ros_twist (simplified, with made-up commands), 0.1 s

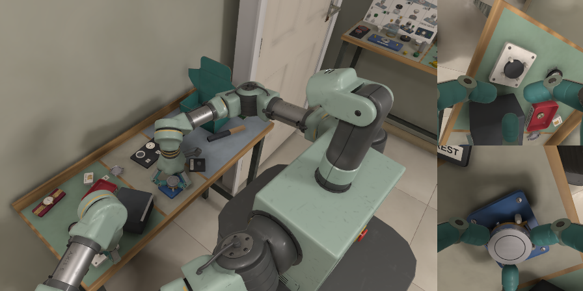R 479 39 28, 0 -1 -100, -61 79 0, 44, tips 0 -31 132, 26 15 132, -26 15 132. L 396 347 119, 32 5 -95, 45 87 20, 31, tips 0 23 133, 20 -12 132, -20 -11 132. Base. Camera -68 442 918, 46 -52 -72, -71 -70 5

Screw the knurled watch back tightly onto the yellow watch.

right_twist: {linear: {x: 0.000, y: 0.000, z: 0.000}, angular: {x: 0.00, y: 0.00, z: 2.04}}
right_gripper: {position: 0.044}
right_thumb: {thumb_x: 0.000, thumb_y: 0.000, thumb_z: 0.000}
right_index: {index_x: 0.000, index_y: 0.000, index_z: 0.000}
right_middle: {middle_x: -0.009, middle_y: -0.001, middle_z: 0.001}
left_twist: {linear: {x: 0.000, y: 0.000, z: 0.000}, angular: {x: 0.00, y: 0.00, z: 0.00}}
left_gripper: {position: 0.031}
left_thumb: {thumb_x: 0.000, thumb_y: 0.000, thumb_z: 0.000}
left_index: {index_x: 0.000, index_y: 0.000, index_z: 0.000}
left_middle: {middle_x: 0.000, middle_y: 0.000, middle_z: 0.000}
cmd_vel: {linear: {x: 0.000, y: 0.000}, angular: {z: 0.00}}
